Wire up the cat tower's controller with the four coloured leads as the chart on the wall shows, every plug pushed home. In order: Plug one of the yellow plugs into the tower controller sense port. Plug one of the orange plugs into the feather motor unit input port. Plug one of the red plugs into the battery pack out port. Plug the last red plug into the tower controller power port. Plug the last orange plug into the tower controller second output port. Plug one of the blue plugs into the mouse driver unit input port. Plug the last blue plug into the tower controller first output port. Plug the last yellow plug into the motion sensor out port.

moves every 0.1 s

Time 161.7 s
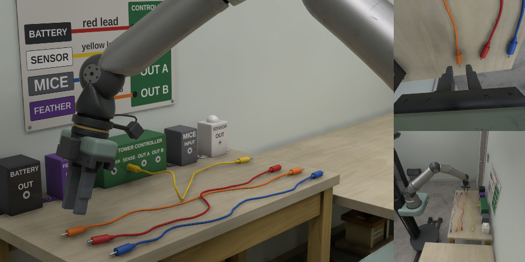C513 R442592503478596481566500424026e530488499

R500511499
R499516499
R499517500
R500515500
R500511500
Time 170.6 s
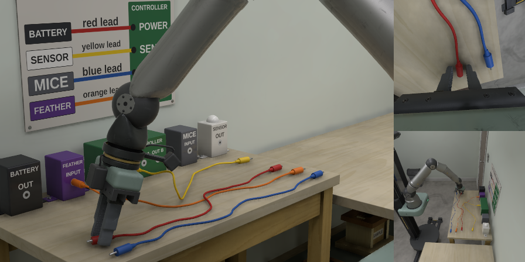C513 R454601494473596488542500409026e532481492

hold
R500500500500500499474
hold
hold
hold
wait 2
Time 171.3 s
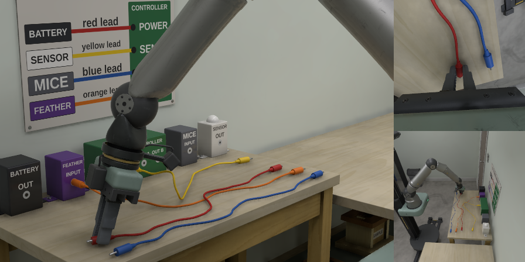C513 R454601494474596488542500409012e532481491

R500492500
R498484502500502500500
R490479509500510501500
R481479516500519500500
R474486523500528500500
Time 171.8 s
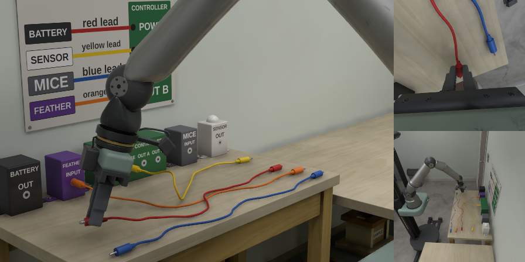C513 R449593498472596491528500404012e533478488

R470493527500534500500
R469498528500536500500
R469500528501536500500
R469500528501537500500
R469501528501536501500
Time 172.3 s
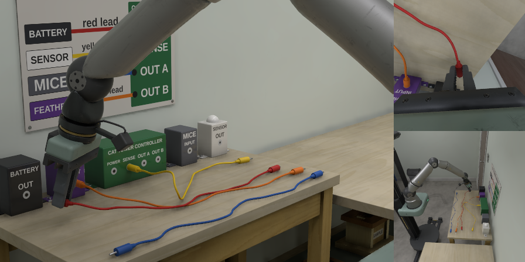C513 R433591514474596511461499408012e519487477

R470502528501532501500
R473504526501526500500
R480507519500515500500
R487508511
R494505506
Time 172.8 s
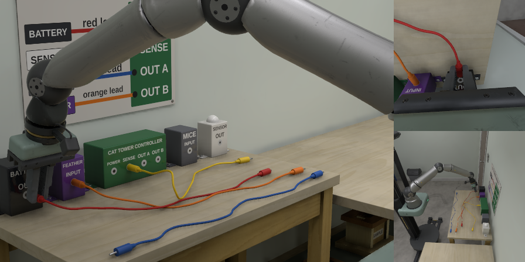C513 R421594526480596520429500429012e507503476

hold
R500500500
hold
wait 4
R500500501
R499500502501500500500
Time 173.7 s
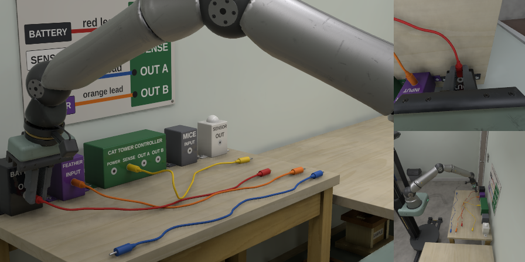C513 R420594526479596520430500429012e507504476

R497500503
R496500503
R497500504
R497500503
R497500503
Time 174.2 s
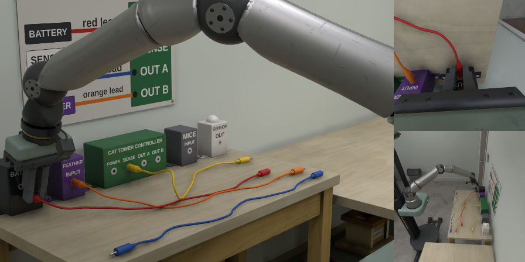C513 R418595528480596521430500429012e506506477

R496500504
R495500505
R494500505
R494500506
R493500507
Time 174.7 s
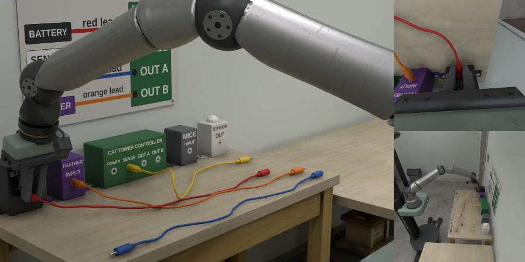C513 R417594529480596520429500429012e505509478

R494500506
hold
hold
R497500503
R499500501
R500500500
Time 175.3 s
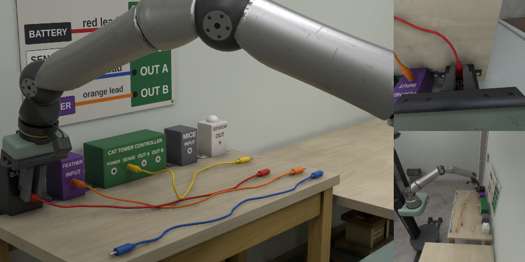C513 R417595529480596521429500429012e505509478

R501500499
hold
hold
R501500499500501500514
hold
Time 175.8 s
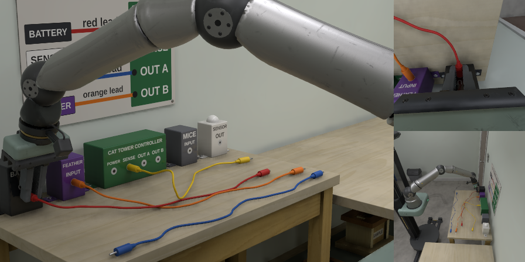C513 R417595529479595521429500429021e505508478

hold
hold
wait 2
R502493499
R506486498e504488494
R518479502500501500500
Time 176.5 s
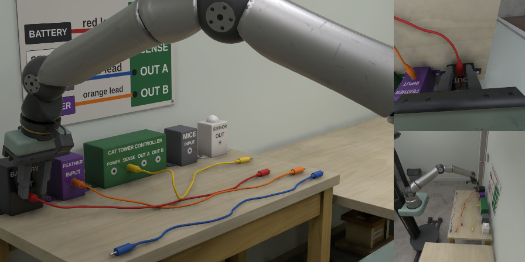C513 R419591529479595521429500430026e506505476

R532477509500504500500
R544483519500511500500
R551494526499517499500
R554499530499522499500
R555499531500524500500
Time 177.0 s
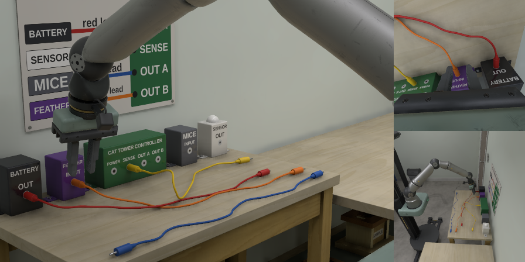C513 R443585539485596525414500449026e517489475

R554500529500525500500
R554500530500525499500
R553500530500525499500
R554500529500525500500
R554500529500525500500
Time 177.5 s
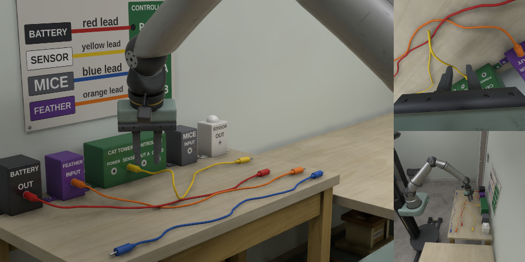C513 R470585554497596529400500490026e523483476

R554500529500525499500
R553500529500525499500e502501508
R554500529500525500500e502502510
R553500528500525500500
R553500528500524500500
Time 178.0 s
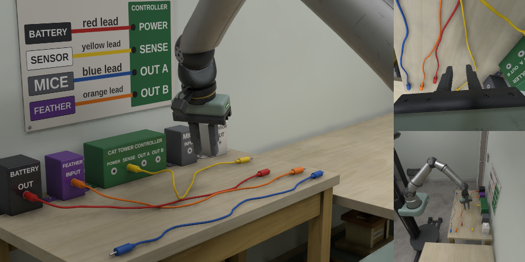C513 R503584571512596527409499542026e525483482

R554501528500524500500
R554501528500522500500
R548506526500516499500
R540511522500510499500
R524514513
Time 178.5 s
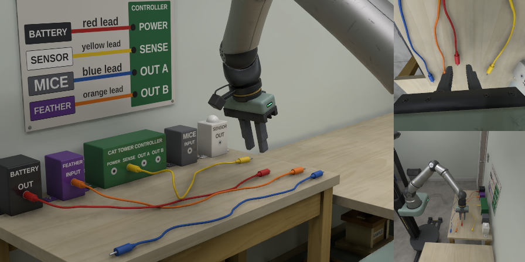C513 R531587585521596520430500571026e528486494

R509514504500501500500
R501510500
hold
hold
hold
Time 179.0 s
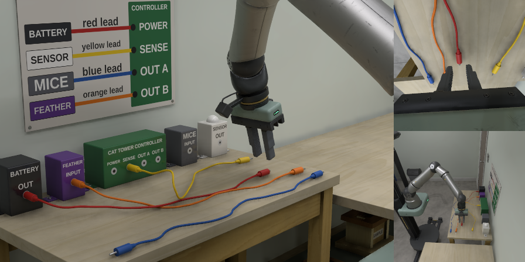C513 R533591586521596520430500572026e528488497

R499505500
R499511499
R499516499501501500500
R499518500
R499515500500500500500
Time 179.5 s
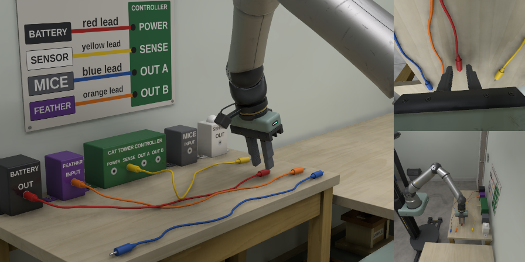C513 R533598585521595521431500572026e526491498

R500510500
R500507500
R500504500
R500501500
hold
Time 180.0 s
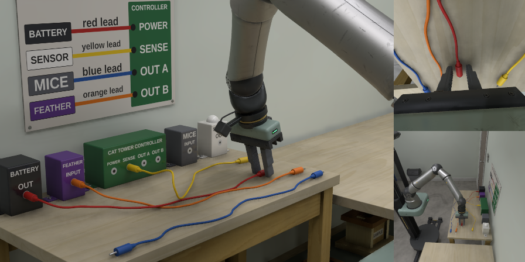C513 R533601585521596521431500572026e525493500

R500500500500500500474
hold
hold
hold
hold
hold
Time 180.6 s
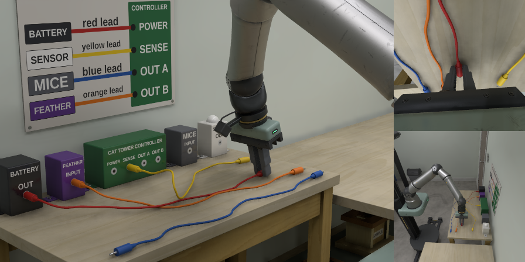C513 R533601585521596521431500572012e525493500

R500492500
R498482500500499500500
R492469497500493500500
R483462494500486500500
R468470488500477500500
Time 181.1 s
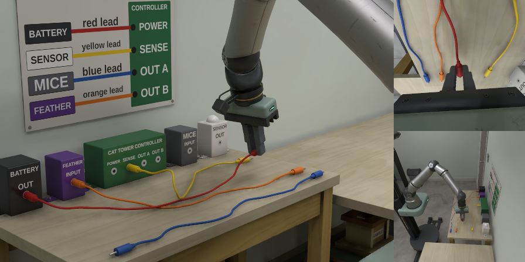C513 R527587584517596524420499560012e529485494

R453484483500469500500
R446494481500466500500
R445499480500466500500
R446501480500466500500
R445500479500466500500
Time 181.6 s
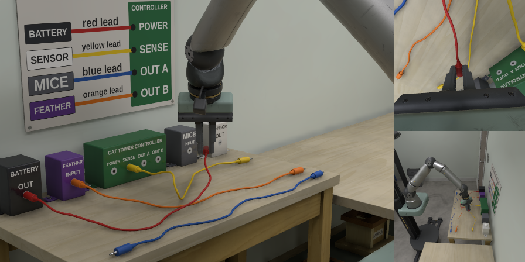C513 R497585573500595530400500499012e531480488

R445499479500466500500
R446500478499466500500
R446501478499466501500
R446504480500467501500
R450512487500473501500e488518512
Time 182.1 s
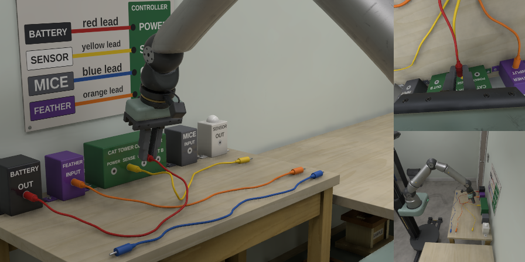C513 R467586562482596524420500439012e530482491

R459521494500481500500
R474522500500489500500
R488517504
R496509504
hold
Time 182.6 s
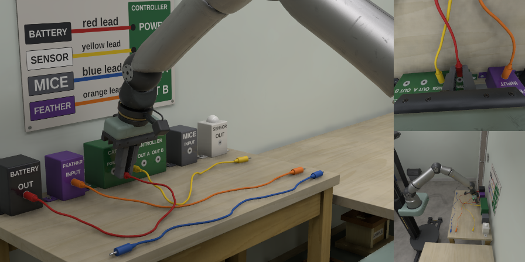C513 R457594563479596521429500429012e524491496

hold
hold
hold
hold
hold
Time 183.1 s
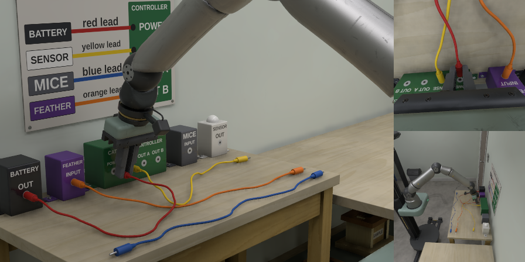C513 R457594563479596521429500429012e524491496

hold
hold
hold
R499500501
R498500503
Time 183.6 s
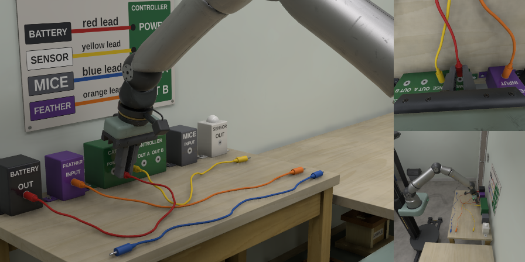C513 R457594563479596521429500429012e524492496

R498501503
R497500503
R496500503
R497500504
R496501504
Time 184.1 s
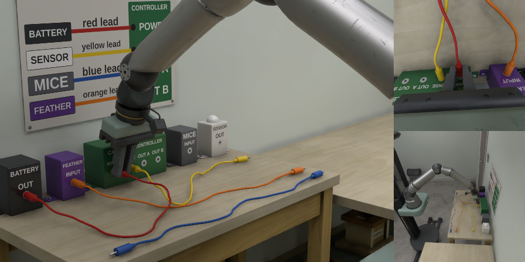C513 R455594565479596520429500429012e523493497

R496501504
R495501505
R494501506
R493501506
R493501507
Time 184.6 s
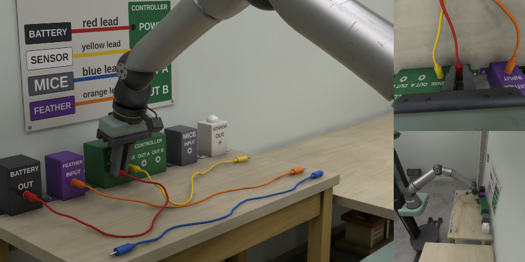C513 R454594566480596520429500429012e523495498

R495501505
hold
hold
R497501503
R499501501
R500501500
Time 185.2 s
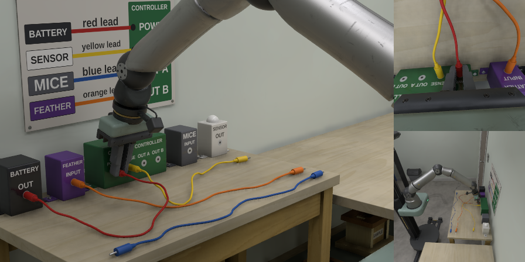C513 R454594566480596520429500429012e523495498

R501501499
hold
hold
R501500499499500500514
hold
